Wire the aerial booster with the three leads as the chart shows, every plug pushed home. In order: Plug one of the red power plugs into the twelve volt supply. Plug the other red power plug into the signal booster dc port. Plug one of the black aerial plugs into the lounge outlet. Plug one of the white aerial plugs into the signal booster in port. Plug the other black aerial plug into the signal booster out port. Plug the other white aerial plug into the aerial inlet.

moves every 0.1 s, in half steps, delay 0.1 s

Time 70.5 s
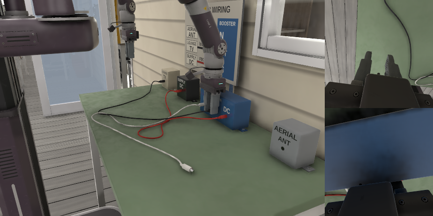C521 R541589471498600499538500408030e507477449 L459554568500600500538500407030e439434542

R456452442500522500500
R452466412500540500500
R454480390502550500500
R458492378500554500500
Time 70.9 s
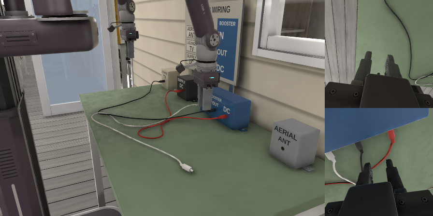C521 R533581458499600500520500402030e505463443 L458554568500600500538500407030e439434542

R458498374500556502500
R458500376500556502500
R458500376498556500500
R458500376498556500500
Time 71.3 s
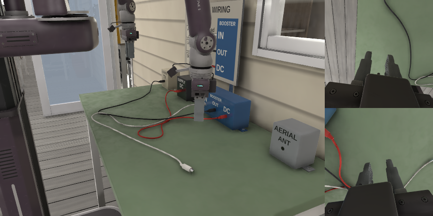C521 R525580432499600501480501402030e507456428 L459554568500600500538500407030e439434542

R458504376498554500500
R458510378498554500500
R462518390500550500500e486516408 Le502500502
R468524406500544500500e480524420 Le502500504
